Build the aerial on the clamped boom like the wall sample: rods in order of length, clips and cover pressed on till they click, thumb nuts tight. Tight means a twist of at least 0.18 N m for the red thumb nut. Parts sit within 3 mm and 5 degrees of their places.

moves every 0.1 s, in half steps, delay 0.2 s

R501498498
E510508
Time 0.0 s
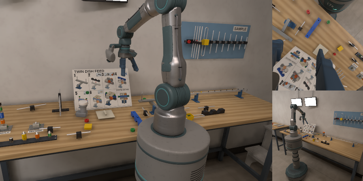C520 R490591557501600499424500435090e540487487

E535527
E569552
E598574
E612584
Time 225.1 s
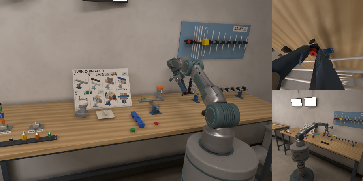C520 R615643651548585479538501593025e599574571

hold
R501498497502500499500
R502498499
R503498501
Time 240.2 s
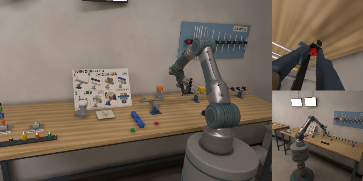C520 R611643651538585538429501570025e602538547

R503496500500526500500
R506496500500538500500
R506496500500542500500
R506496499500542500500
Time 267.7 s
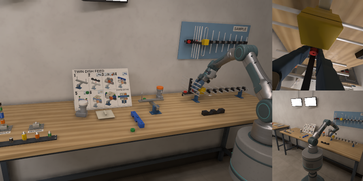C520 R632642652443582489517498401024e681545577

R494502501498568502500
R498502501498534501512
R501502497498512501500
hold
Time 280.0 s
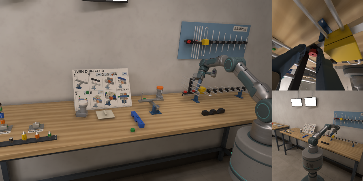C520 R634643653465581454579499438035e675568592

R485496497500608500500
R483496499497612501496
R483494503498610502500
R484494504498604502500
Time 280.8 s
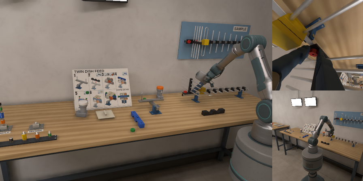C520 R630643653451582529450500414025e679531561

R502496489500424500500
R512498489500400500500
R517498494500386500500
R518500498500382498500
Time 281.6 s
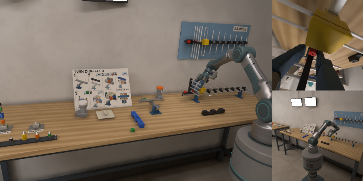C520 R633643652451582470552500415036e680554584

R499496496500494500486
R496498495500534500500
R492496493500566500500
R489496494500592500500
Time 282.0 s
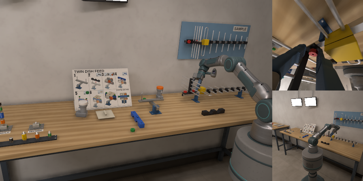C520 R634643653465582454579500439036e675568591

R485496496500608500500
R485496499499614502496
R483494502499612502500
R484494503498606502500
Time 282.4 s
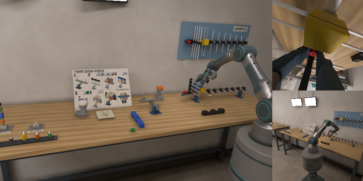C520 R632643652445582485527500404025e681547578

R489494504498584502500
R492494501499548503500
R494494501499520503511
hold
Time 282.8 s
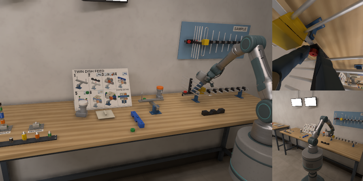C520 R630643653450582528451500413025e679531562

R497494499501500502500
hold
hold
R499496498
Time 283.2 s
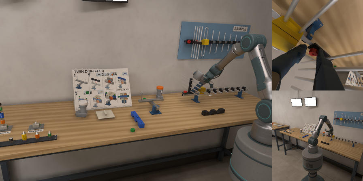C520 R630643653453582533443500418036e678530560

R498496497
R497496495
hold
R497498495
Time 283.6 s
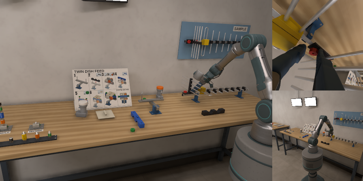C520 R629643653452581533443500418036e679530560

R499498496
hold
hold
R503498493499474498500
R506498491499444498500
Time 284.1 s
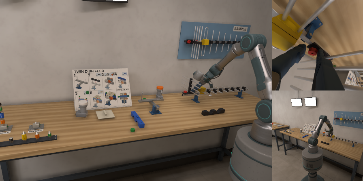C520 R629643653452581533443500418036e678530560

R512498493499416498500
R515498494500396500500
R517500494500388500500
R518500496500388498500
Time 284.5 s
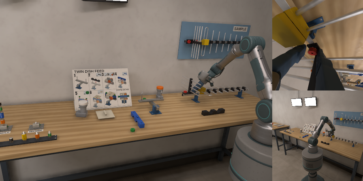C520 R630643652444582513477500403036e681535567

R514498501500392498500
R510498502498402499500
R506500502498434499500
R500500500500472500486
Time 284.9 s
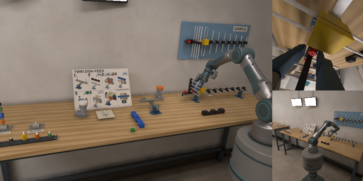C520 R634643652453582467557500418036e679556585

R496496495502514499500
R492496493502550499500
R489496493501582502500
R484496494500604503500
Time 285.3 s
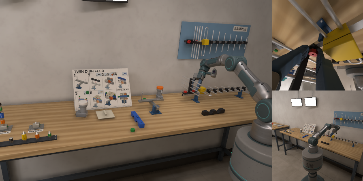C520 R634643653463582456575499434025e676566590

R483496497499612502496
R483496500499612502500
R484494502500606502500
R484494504498594502500
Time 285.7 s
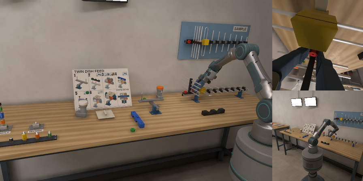C520 R632643652443582493513500401025e681543575

R489494504499564503500
R491494500501526502511
R495494496501482502500
R498496489500446500500
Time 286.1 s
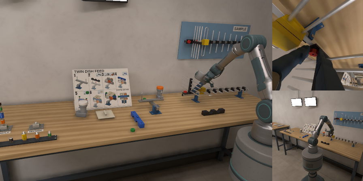C520 R630643653452582530447500415025e679531561

R507498489500414500500
R514496492500394500500
R519498495500384500500
R518500498498384500500
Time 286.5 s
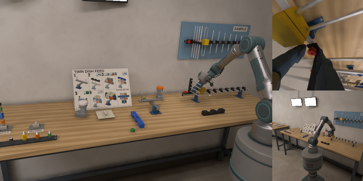C520 R630643651444582513478500402036e681535567

R516500501498392498500
R511500505501402498500
R506498502500432500500
R499498499499468499486
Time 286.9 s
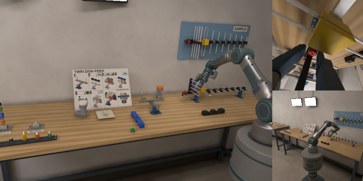C520 R634643652454582466559500419036e679557586

R496496495500510500500
R494496495500546500500
R491496495500578500500
R487496493501600501500
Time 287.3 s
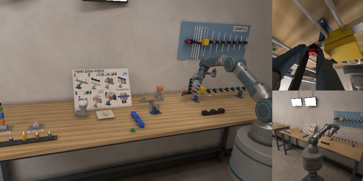C520 R634643653464582455578499437032e675567591

R483496496502612501500
R483496499500614500496
R484496501498610500500
R484494505498602502500
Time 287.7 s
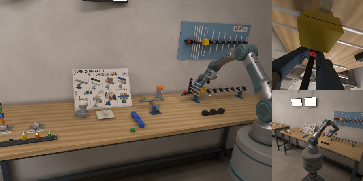C520 R632643652443582489519501402025e681544576

R488494503499572502500
R492494502501534502511
R495494496501492502500
R498496489500454500500
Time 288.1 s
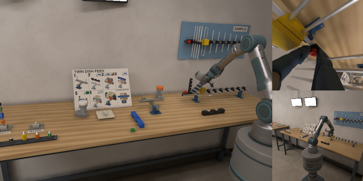C520 R630643653451582529448500414025e679531561

R505498490500420500500
R514498491500396500500
R519498495498386501500
R518498499498384500500
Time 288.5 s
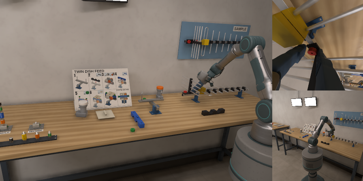C520 R630643652445582515474500403036e681534566

R516498501500388498500
R512500503501398498500
R506500502498426499500
R500500500499460499486
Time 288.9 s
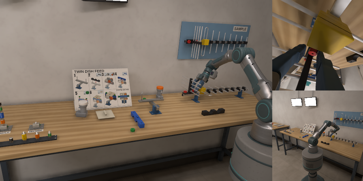C520 R634643652452582468556500417036e679555585

R497496497500502500500
R494496495501540502500
R490496493503574500500
R487496493500596500500
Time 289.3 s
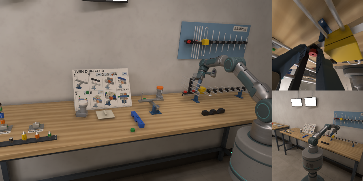C520 R634643653465582454579499439028e675568592

R484496495499608502500
R483496499499614502496
R481496502500612500500
R482494504498604500500
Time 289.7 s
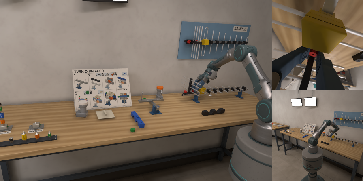C520 R633643652444582486524500403025e681546578

R486494503498578502500
R490494502501542502511
R494494501501516502500
hold
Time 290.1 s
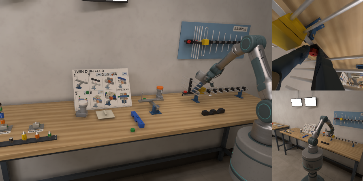C520 R630643653451582529450500414025e679531561

hold
hold
R499496496
R498496494
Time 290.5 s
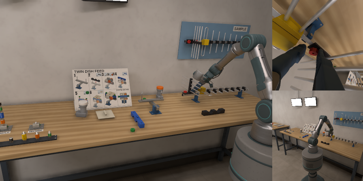C520 R629643653453582532443500418036e678530560

R495496493
hold
hold
R501498497500496500500
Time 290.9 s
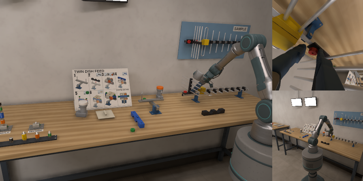C520 R629643653453582532444500417036e678530560

R504498495501476502500
R508498490501448502500
R513500490500418500500
R515500494499398498500
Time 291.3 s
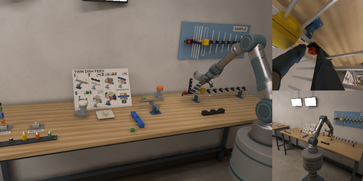C520 R629643652450582529450500413036e679531561

R517500496500390498500
R518500497500388500500
R514498500500392500500
R510500502499404497500
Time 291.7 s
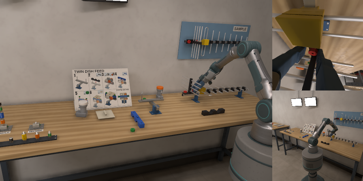C520 R632643652443582490519500402036e682544576

R504500500499434497500
R499498499500472500486
R496496495500514500500
R493498495500550500500
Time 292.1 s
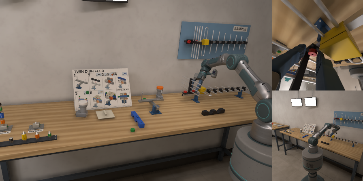C520 R635643653463582456576500436036e676566591

R489496494500582500500
R484496494500604500500
R481496496499612502500
R482496498499612502496
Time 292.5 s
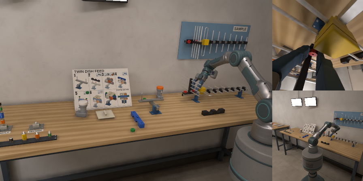C520 R634643653451582470552500415025e680555585

R482496502498606502500
R484496504498594502500
R487496504499562503500
R491496500499524503511
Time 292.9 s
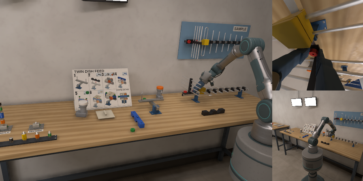C520 R631643652445582517471500404025e681534566

R494496494500482500500
R496496491500446500500
R507498491500416500500
R517496493501394502500
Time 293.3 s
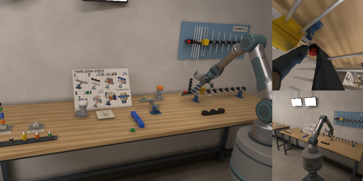C520 R630643652451582529450500414036e679531561

R519498495500384500500
R518498497500384498500
R514500501500390498500
R510500502500400500500
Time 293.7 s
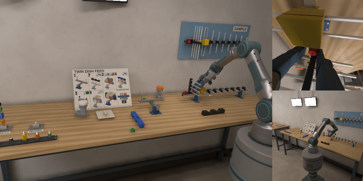C520 R632643652443582489520500402036e682544576

R506498502500432500500
R500498500501468499486
R496496495502510499500
R494498495500548500500
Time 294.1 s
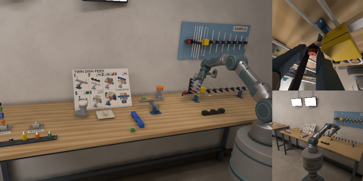C520 R635643653464581454579500438036e676567591

R491496492498580501500
R487496493499600501500
R483496496499610502496
R481496499499614502500
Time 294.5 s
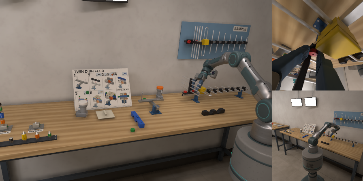C520 R634643653453582467557500418025e679557586

R482496501498612502500
R482496503498602502500
R486496504499572502500
R492496502499534503511
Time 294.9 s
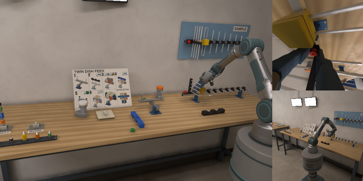C520 R631643652444582514476500403025e681535567

R493496497498492501500
R496496491498454501500
R503496489501420502500
R514498491501396502500
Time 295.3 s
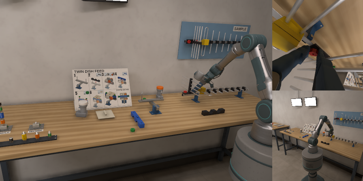C520 R630643653451582530448500415026e679531561

R519498495500384500500
R520500497500382498500
R516498500500390498500
R512498503501398498500
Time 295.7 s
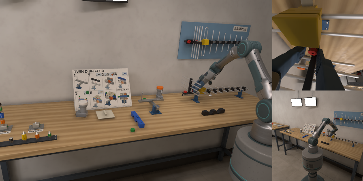C520 R632643651443581490516500401036e682543576

R508498503501426498500
R501500501500460500486
R497496497500502500500
R494496495500540500500
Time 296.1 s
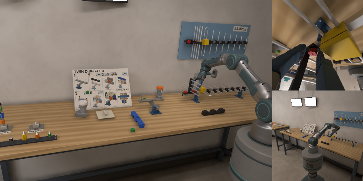C520 R635643653464582455578500437036e676567591

R489496493500574500500
R486496491500598500500
R482496494499610502500
R481496498499614502496
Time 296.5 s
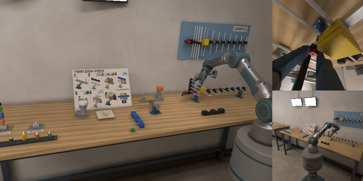C520 R634643653454582465560500420025e679558586

R482496500498610502500
R482496504498604502500
R484496503498578502500
R488496503499544503511
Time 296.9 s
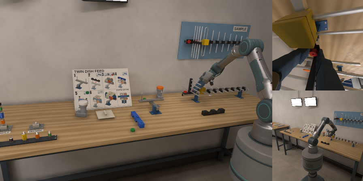C520 R631643652444582512480500402025e681536568

R491496501499516503500
hold
R497496500
hold
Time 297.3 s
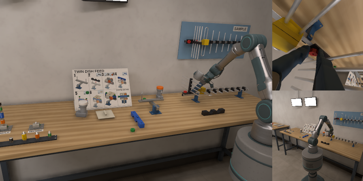C520 R630643653453582533443500418031e678530560

R498496497
R497496495
R498496494
R499496496
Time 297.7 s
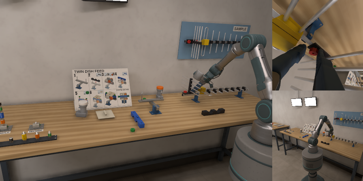C520 R629643653452582532443499418036e678530560

hold
hold
R503498493502476499500
R505498489502446499500
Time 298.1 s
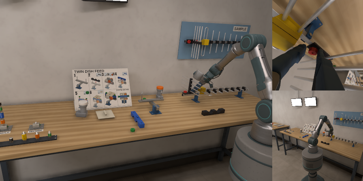C520 R629643653452582532443499418036e678530560

R511498491501416497500
R515498493499396498500
R517500496500388498500
R518500497500388498500
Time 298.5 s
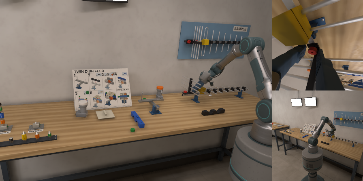C520 R630643651443582508487501401036e681535566

R514498500500394498500
R510500502498404499500
R504500501498434499500
R499500499500472500486
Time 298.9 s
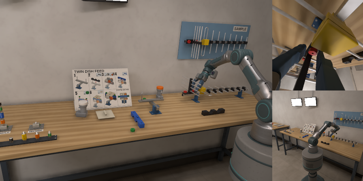C520 R634643652456582464564500423036e679555585

R496496495500514500500
R493496495500550500500
R486496494501582501500
R484496494501604501500
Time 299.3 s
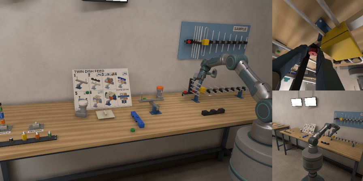C520 R634643653460582459571499430026e676565590

R483496497500612500500
R484496499497610501496
R484496502498606502500
R486496504498594502500
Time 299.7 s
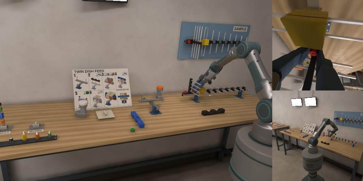C520 R632643652443582500501501400025e681543575

R490496501501562502500
R493496499501526502511
R496496493499484503500
R498496487500448500500
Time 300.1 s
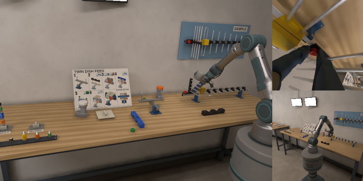C520 R630643653453582532445501416025e679531561

R507496489500414500500
R514496492500392500500
R520500497500384500500
R518500499500384498500
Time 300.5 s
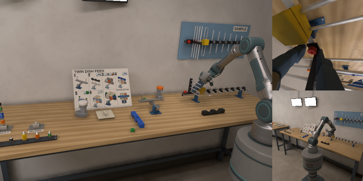C520 R630643651443582507488500401036e681535566

R514498501498388498500
R510498502499400497500
R506500502501432498500
R500498500500470500486
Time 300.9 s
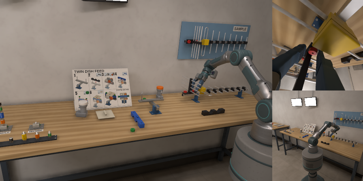C520 R634643652457582462566500425036e679557586

R496498495500514500500
R494498495500552500500
R489496493500582500500
R487496493500602500500
